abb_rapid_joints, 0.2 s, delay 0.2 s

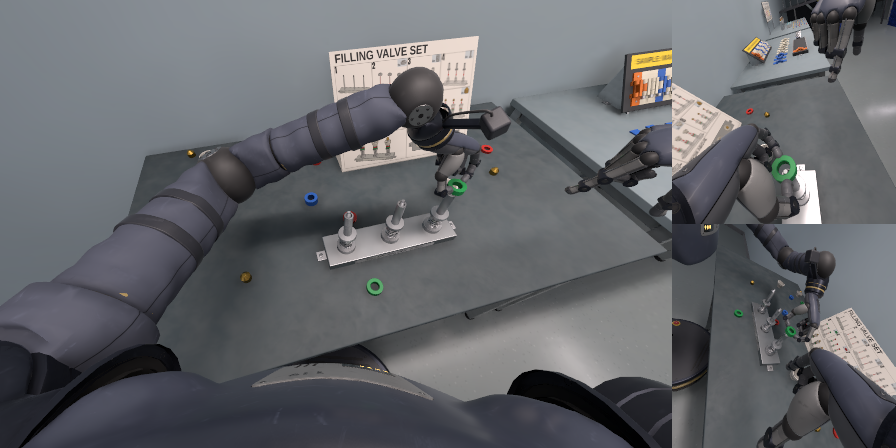R joints 114 93 -92 103 125 -91 -53, 381 -420 224, 0 0 -100, 34 94 0, 69, tips 15 -12 123, 15 101 125, 6 44 74, -10 40 66, -22 40 59. L joints 75 -1 -67 89 67 -71 40, 447 -216 158, -26 -22 -94, -64 77 0, 19, tips 16 -23 107, 17 -69 108, 6 -45 63, -10 -43 56, -22 -42 51. Torso joints 684. Base. Camera 121 4 503, 55 3 -83, 6 -100 0
T_ROB_R: MoveAbsJ [113.9,93.0,-92.2,102.7,125.1,-90.5,-53.3], vmax, fine, tool0;
T_ROB_R: g_MoveTo 69.5;
T_ROB_R: Set_thumb [15.3,-12.0,123.1];
T_ROB_R: Set_index [15.1,101.4,125.1];
T_ROB_R: Set_middle [6.0,43.5,74.3];
T_ROB_R: Set_ring [-9.9,40.1,65.9];
T_ROB_R: Set_little [-21.7,39.5,59.1];
T_ROB_L: MoveAbsJ [74.8,-0.8,-67.1,89.1,67.0,-71.0,40.2], vmax, fine, tool0;
T_ROB_L: g_MoveTo 18.7;
T_ROB_L: Set_thumb [16.3,-23.2,106.6];
T_ROB_L: Set_index [17.0,-68.8,108.1];
T_ROB_L: Set_middle [6.4,-45.0,62.8];
T_ROB_L: Set_ring [-10.0,-42.7,55.7];
T_ROB_L: Set_little [-21.9,-41.9,51.1];
Set_torso [684.0];
Set_base [0.0,0.0,0.0];

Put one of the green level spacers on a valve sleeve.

T_ROB_R: MoveAbsJ [113.8,93.0,-92.3,102.7,125.1,-90.4,-53.3], vmax, fine, tool0;
T_ROB_R: g_MoveTo 70.0;
T_ROB_R: Set_thumb [15.4,-12.1,123.3];
T_ROB_R: Set_index [15.0,105.4,123.5];
T_ROB_R: Set_middle [5.9,44.1,75.0];
T_ROB_R: Set_ring [-9.9,40.1,65.5];
T_ROB_R: Set_little [-21.7,39.7,59.1];
T_ROB_L: MoveAbsJ [70.3,0.6,-71.2,89.4,63.6,-66.3,39.4], vmax, fine, tool0;
T_ROB_L: g_MoveTo 3.5;
T_ROB_L: Set_thumb [16.2,-28.9,103.8];
T_ROB_L: Set_index [18.4,-60.2,105.0];
T_ROB_L: Set_middle [6.4,-45.0,62.7];
T_ROB_L: Set_ring [-10.1,-42.9,55.3];
T_ROB_L: Set_little [-21.6,-42.0,51.2];
